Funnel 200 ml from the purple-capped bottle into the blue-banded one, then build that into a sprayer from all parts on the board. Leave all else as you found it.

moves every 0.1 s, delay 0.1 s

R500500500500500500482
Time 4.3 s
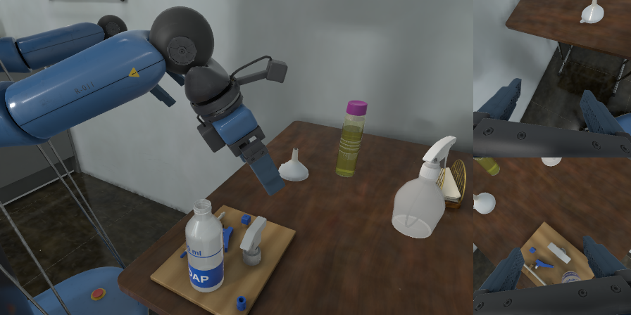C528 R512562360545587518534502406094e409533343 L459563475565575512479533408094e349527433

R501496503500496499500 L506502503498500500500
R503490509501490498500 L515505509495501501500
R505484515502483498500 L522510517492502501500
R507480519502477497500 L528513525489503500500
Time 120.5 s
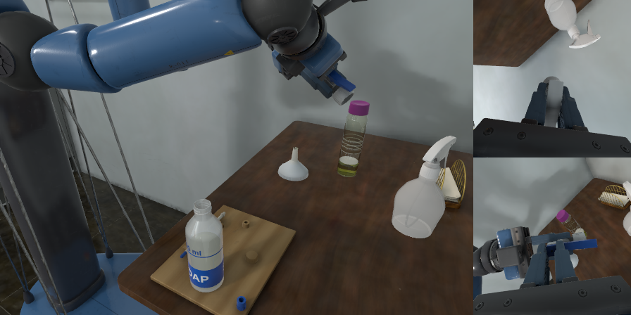C528 R540525389548542577558551437014e435515356 L548537392559551437578443526021e442532455

hold
hold
hold
R499498499
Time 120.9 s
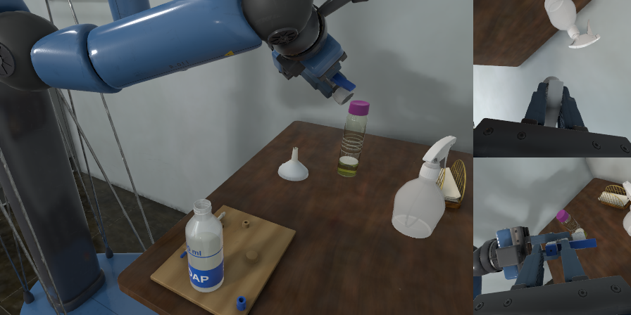C528 R541525389548542578558551437029e435515356 L548537393559551437578443526021e442532455

R496496494
R493494488
R490491484
R488493484499500500496 L499500499500499501500
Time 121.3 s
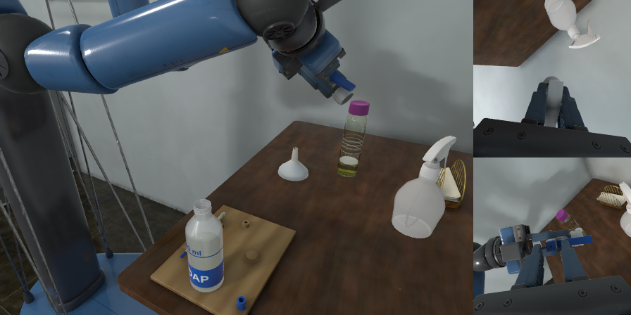C528 R538523386548542577558551437029e434515355 L548537393559551437578443526021e442532455

R486507489495498501500 L498501498498496507500
R483523495490495503500 L497501496495494514500
R477537498484492504500 L497502493492491521500
R472545498480490505500 L496504492491489526500
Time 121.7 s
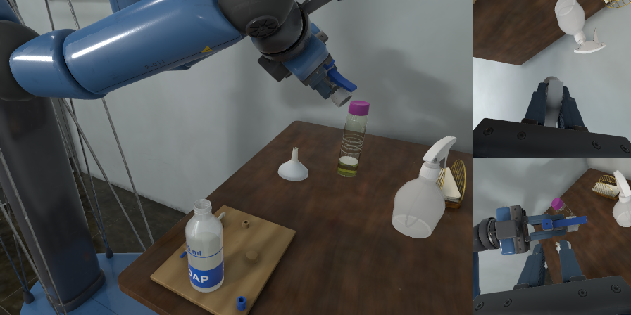C528 R531529381543551574560546434025e431517353 L547537391555557439583457535021e444532454

R469547497480490505500 L495504492491489527500
R469547495480490505500 L495503491491488527500
R469547495479489505500 L494502490491488528500
R469545495479489505500 L494502490490488528500
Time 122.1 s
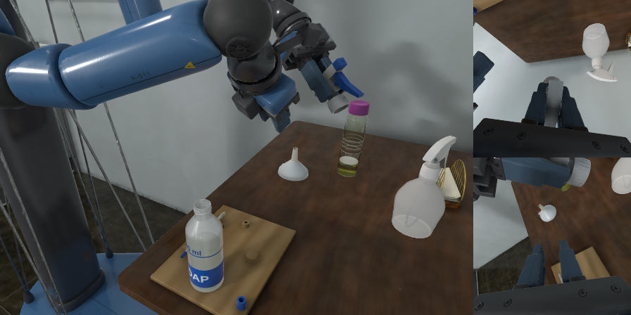C528 R518550380527575560568530432025e425521356 L545539387540568439584499554021e452531450

R469546494479490505500 L495502491490488528500
R470546494479491505500 L495501491490489527500
R470545494479490505500 L494500491491488527500
R470544494479490505500 L494501491491488527500
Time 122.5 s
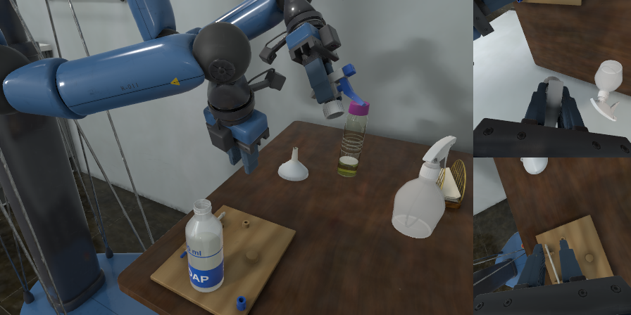C528 R504571377513593535576514437025e418525361 L543540383521572434565541565021e460528448

R469544494480490505500 L494501490490488527500
R471541494481491505500 L495500490491489526500
R477533494484492504500 L496500492493491521500
R485522496489494502500 L498499495495494515500
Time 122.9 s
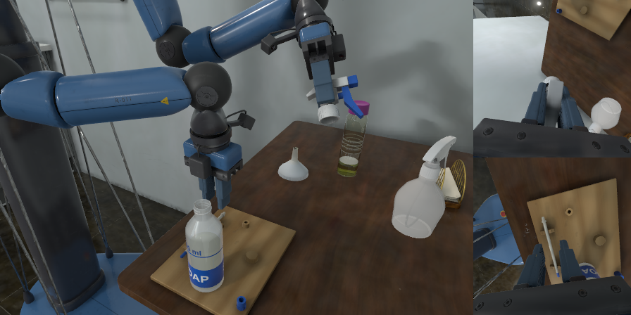C528 R491590375501600507584503446025e411528365 L540540379504568427530569566021e466526446

R492511498494498501500 L499499498497497507500
hold
R500499500500500500500 L499500500500500500500
hold
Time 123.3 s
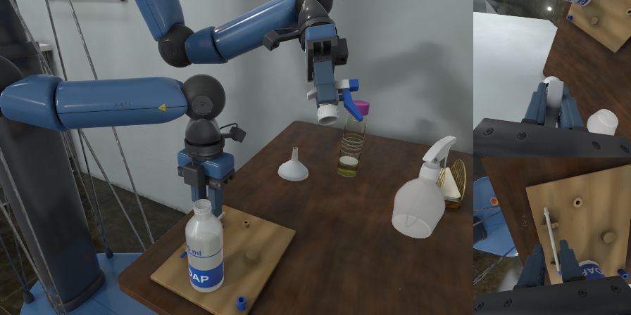C528 R488594374500600499586500449025e409528367 L540540378501566425520574564021e467526446

R501501501
R501509501
R501517502501500500500 L500499500
R501523502
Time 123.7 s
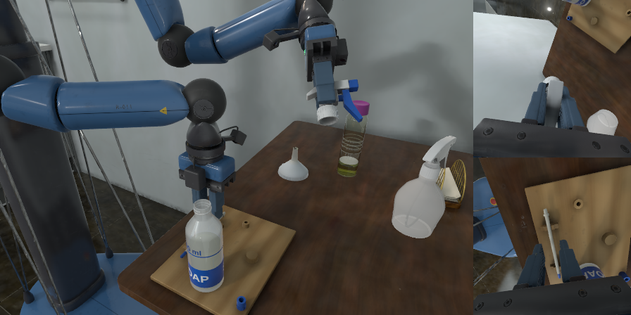C528 R488598374500600500586500450025e410528367 L540540378501566425520574565021e467526446

R501523502
R500517501
R500509500
R500504500
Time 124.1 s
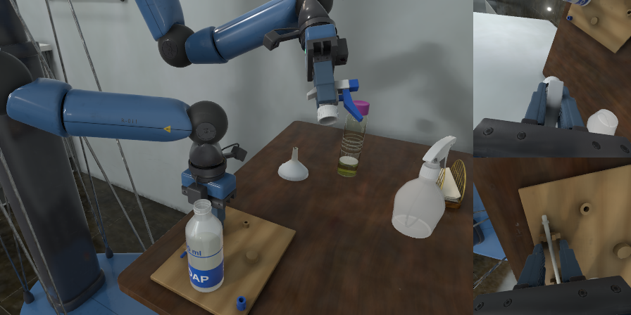C528 R489606375500600500586501449025e412527367 L540540378501566425520574565021e467526446

hold
hold
R499499500500500500474
hold
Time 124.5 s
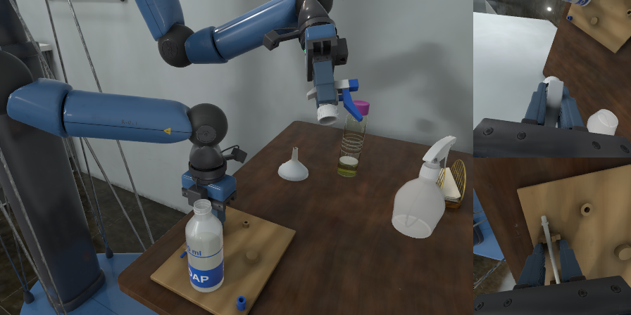C528 R489606375500600501586500449025e412527367 L540540378501566425520574565021e467526446

hold
R500500500
hold
hold
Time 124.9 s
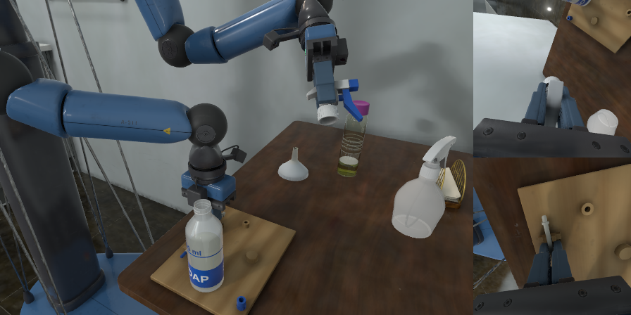C528 R489606375500600501586500449005e412527367 L540540378501566425520574565021e467526446

hold
hold
hold
hold
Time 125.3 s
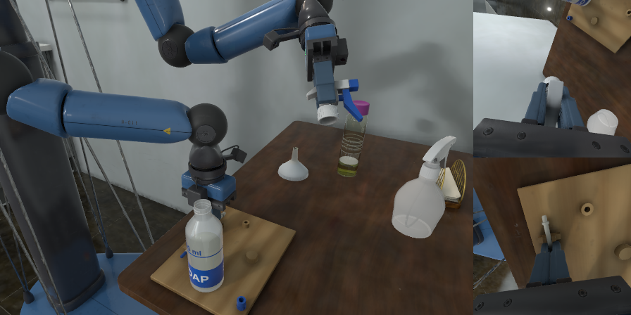C528 R489606375500600501586500449004e412527367 L540540378501566425520574565021e467526446

R500494500
R501487500
R504475502501499498500
R510465504504498495500
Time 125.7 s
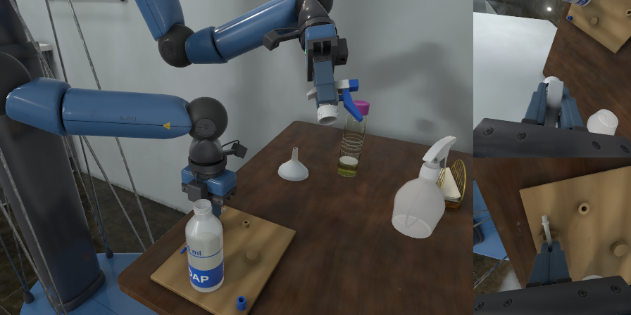C528 R489602375500600501586500450004e411527367 L540540378501566425520574564021e467526446

R523463506508497489500
R535464507511496484500
R542466502512495481500
R544468494512495480500
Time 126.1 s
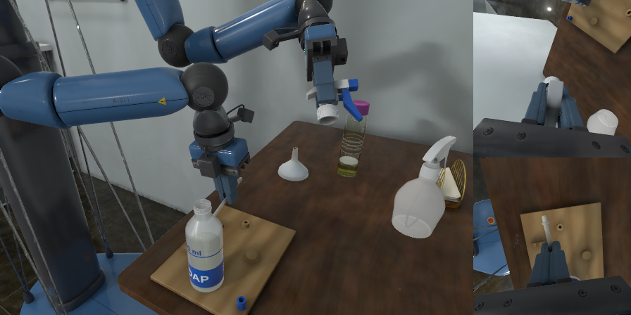C528 R501586377519597514588489454004e410528366 L540540378501566425520574564021e467526446

R543472486512495480500
R542474480511495480500
R540477476510495481500
R539479473509495481500
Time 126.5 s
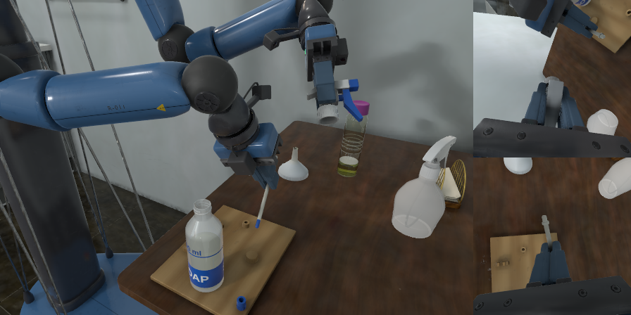C528 R520573370545583533585470457004e413527361 L540540378501566425520574565021e467526446

R540479472509496481500
R539478475509496483500
R532477485508497486500
R523477496506498489500
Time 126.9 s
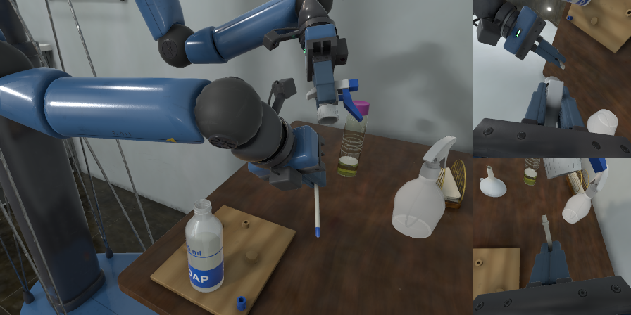C528 R537564359562563546578454458004e423522353 L540540378501566425520574565021e467526446

R512482505503499494500
R503488508
R499494507
hold
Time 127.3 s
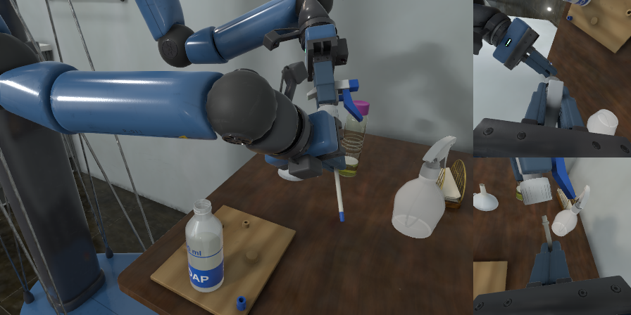C528 R542557360566556549575450457004e426520352 L540540378501566425520574564021e467526446

hold
hold
hold
R499498502499499499500
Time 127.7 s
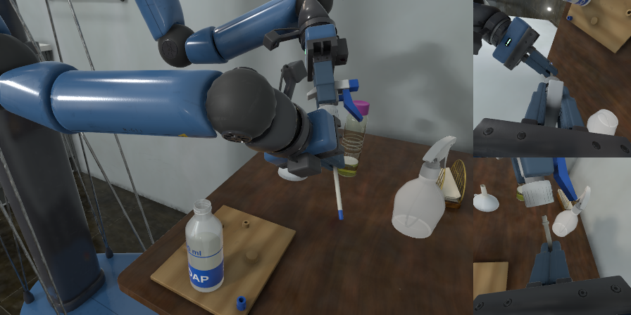C528 R542557361566556550575450457004e426520352 L540540378501566425520574565021e467526446

R499495505
R499493508
R499492509
R499492510
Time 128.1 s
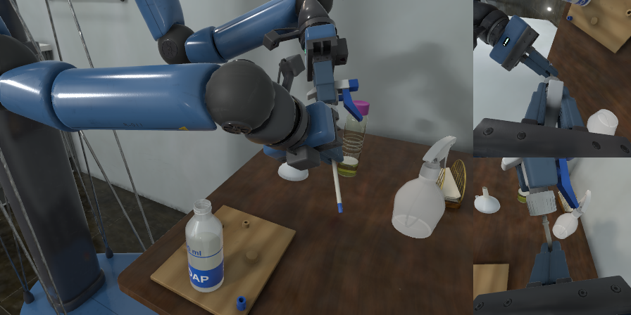C528 R542555363566556550575449458004e425520353 L540540378501566425520574565021e467526446

R499492509
R500493507
R500495506
R499495506
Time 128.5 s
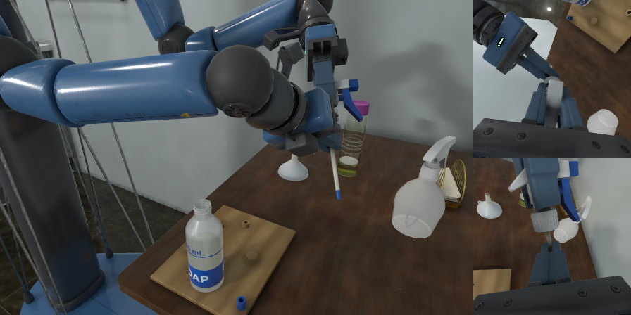C528 R542552367566556550575449458004e425521354 L540540378501566425520574565021e467526446

R499495506
R499496505
R499496505
R500496504
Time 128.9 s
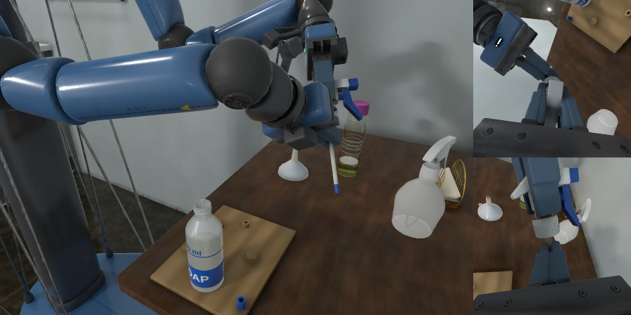C528 R542551368566557549575449457004e424521355 L540540378500566425520574564021e467526446

hold
hold
hold
R499500500
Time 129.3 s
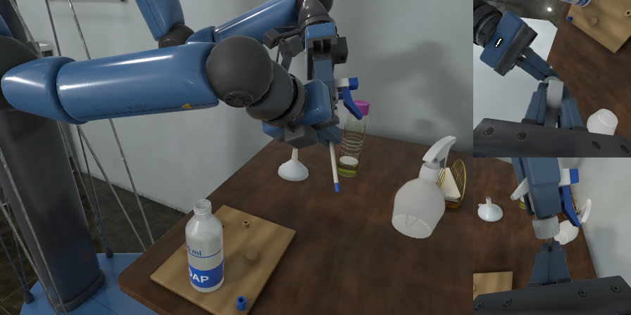C528 R542550368566557549575449457004e424521355 L540540378500566425520574564021e467526447

R499502498
R500503497
R500502497
hold
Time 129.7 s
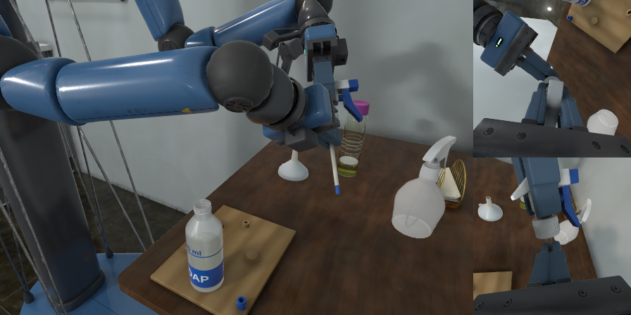C528 R542551368566556550575449457004e425521355 L540540377501566425520574564021e467526446

L500499501
hold
hold
R499501499500500500519
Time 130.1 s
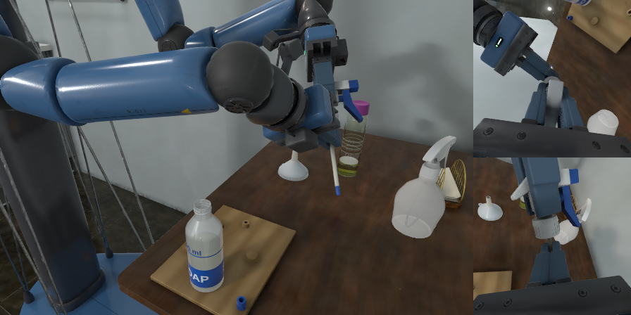C528 R542551368566556550575449457004e425521355 L540540377501566425520574564021e467526446

hold
hold
hold
hold
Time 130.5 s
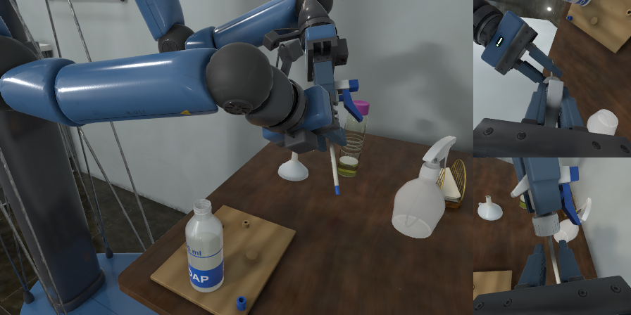C528 R542552367566556550575449457023e424521355 L540540378501566425520574565021e467526446

hold
R498498498
R494494495
R490491492
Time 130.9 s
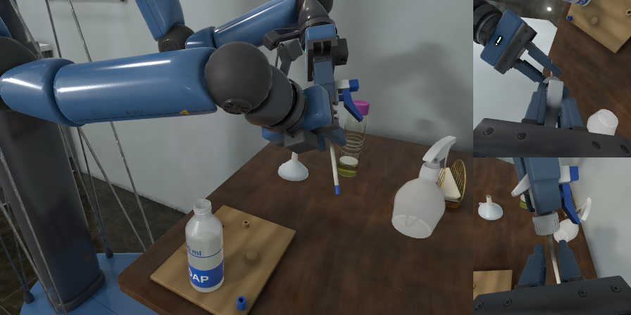C528 R541551367566556550575449458023e424521355 L540540378501566425520574565021e467526446

R486488490
R483492489501500501540
R480502490504501502540
R474511489509502503540 L497502496502498501500
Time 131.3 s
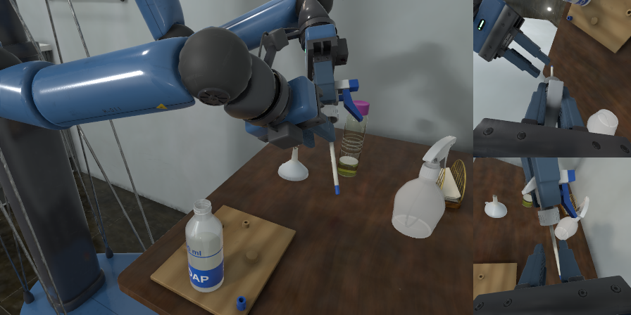C528 R534548362566556550575450457023e420523354 L540540378501566425520574564021e467526446

R465516487512502505540 L491505488506494502500
R459517484514503505540 L484509478511491504500
R458516483516504504540 L478513470515488506500
R458515483516505502540 L475514466516486507500
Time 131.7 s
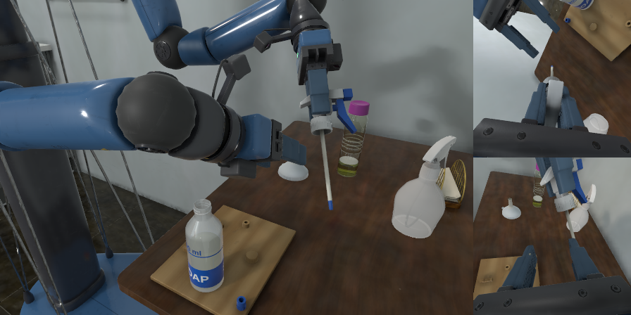C528 R518555356565550558576465445059e408528353 L535544371505575434510566575021e465526444

R459515483516506501527 L474514466517486507500
R461518483516507500500 L474514467517486507500
R463520483516508499500 L475514467517485507500
R465523484515509498500 L474514467517485507500
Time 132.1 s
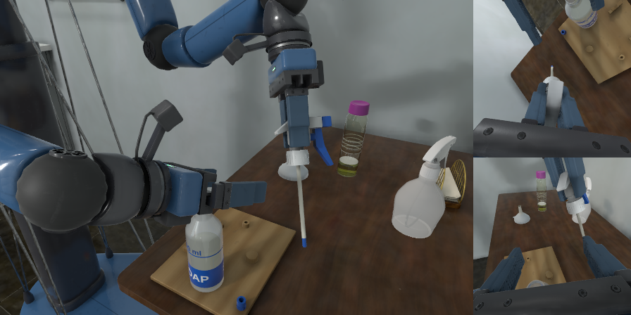C528 R500562349571535561569481431093e394531356 L523550355508590457485543589021e463525433

R467526484513509497500 L473513466517486507500
R468530485512510496500 L473513466517486507500
R470532485511510496500 L473513467517485507500
R475529487509508497500 L476511471515487507500
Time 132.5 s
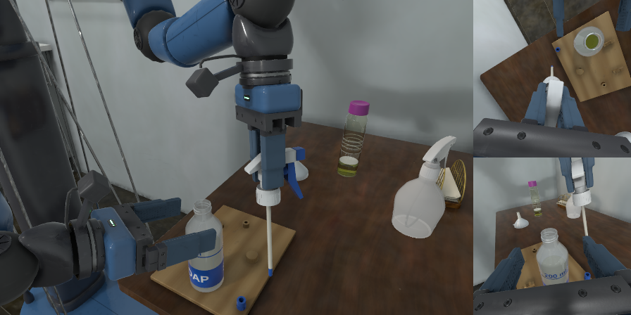C528 R485575342581518556557493418093e385533360 L511557340505599485462516591021e464517416

R481522490507506498500 L481507477511490505500
R489513494505504498500 L489504487507494503500
R496505498502502499500 L495502495
L499500500
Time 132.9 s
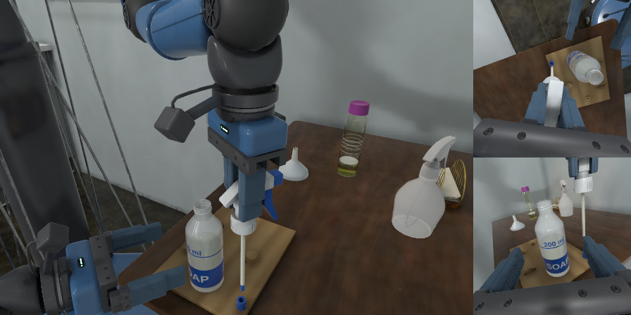C528 R478583338586510550550500413093e384533360 L504560332500600501450499586021e465506402

hold
hold
hold
L500503499
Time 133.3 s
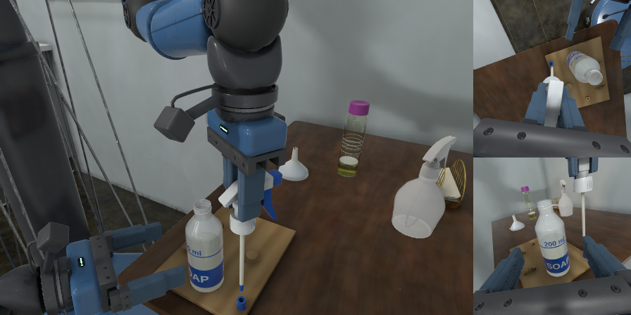C528 R478583338586510550550500413093e384533360 L504560332499600501450499586021e465506401

L500506499
L499508499
L499509498
L500508499
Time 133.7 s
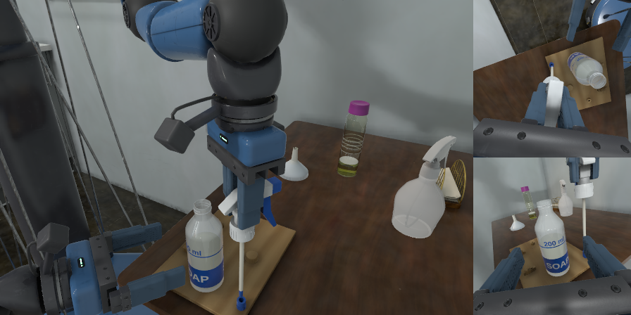C528 R478583338586510550550500413093e384533360 L504563331499600501450499586021e465506401

L500506500
L500505500
L499504500
hold
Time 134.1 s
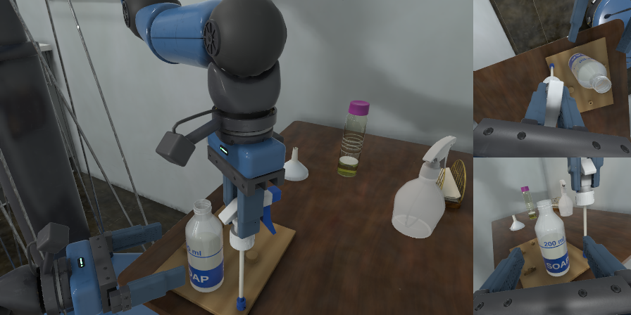C528 R478583338586510550550500413093e384533360 L504566331499600501450499586021e465506401

hold
L500502501
L500505500
L500508500
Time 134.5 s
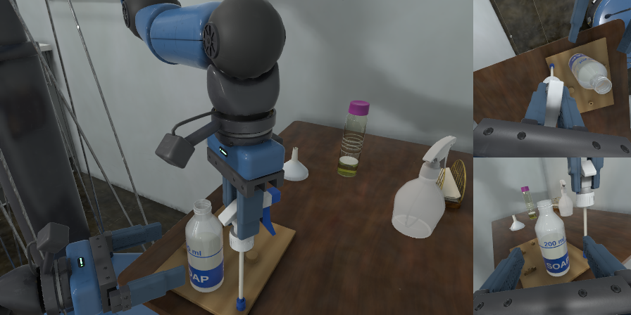C528 R478583338586510550550500413093e384533360 L504566331500600500450500586021e465506401

L500512501
L500515501
L500516502
L500516502
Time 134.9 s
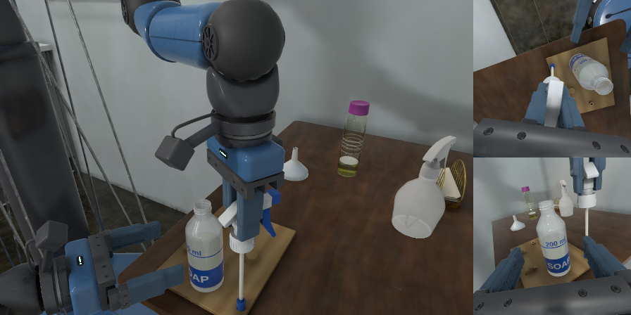C528 R477583338586510550550499413093e384532360 L504567331500600500450500586021e466505400

hold
hold
L500508502
L500499502
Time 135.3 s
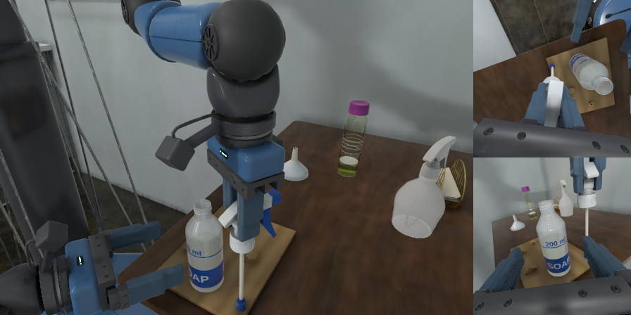C528 R477583338586510550550499413093e384532360 L504566331500600500450500586021e466504400

L500485501499498500500
L499471503497495501500
L497467512493486502500
R500499502 L495470523488476504500
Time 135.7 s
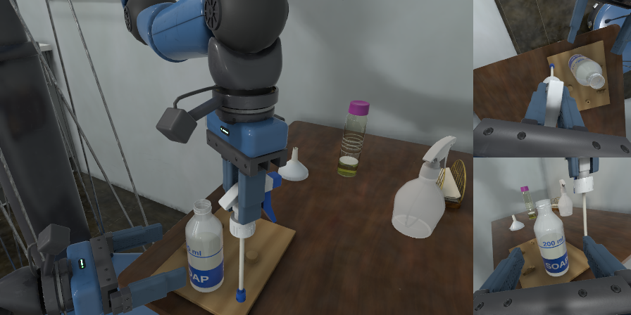C528 R478583338586510550550500413093e384533360 L504558332499600496444502583021e465507402

R508501507 L494473528486471505500
R517503512500500501500 L495473528485471506500
R523504514 L496474526485471507500
R526505515 L496474526485471507500
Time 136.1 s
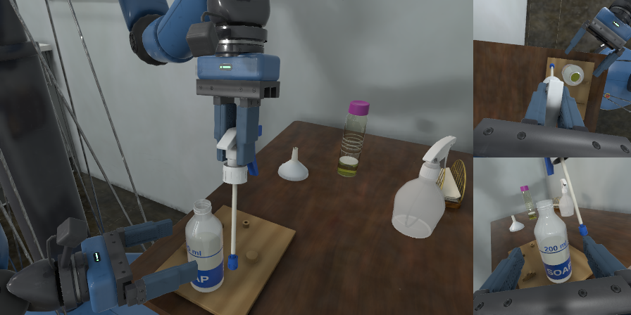C528 R483584341586511550550500413093e385532359 L501546344498596473414512550021e461519418

R523503514 L495473527485472507500
R518502511 L495472528484472508500
R511501507 L496471529484472509500
R506500504500500500460 L497471528485473509500
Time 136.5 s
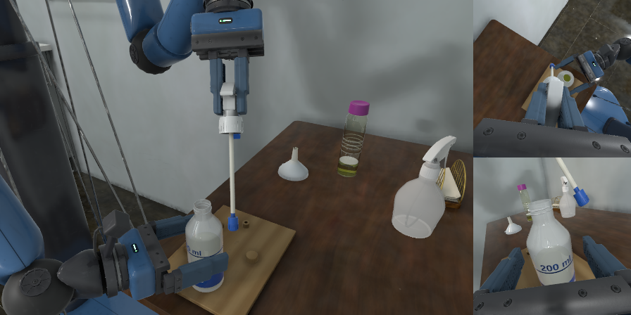C528 R493585347586511550550500414093e390532357 L500533356503587451400507506021e455527433

R503501503500500500460 L497477523487479507500
R501501501500500500460 L498484516491485505500
R500500499 L500492508495492503500
R500500499500500500460 L500498502
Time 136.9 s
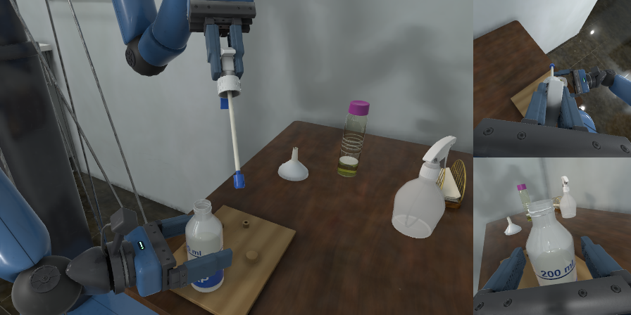C528 R494585348586511550550500414081e391532356 L499524365511578439403496477021e449530443

hold
hold
hold
hold
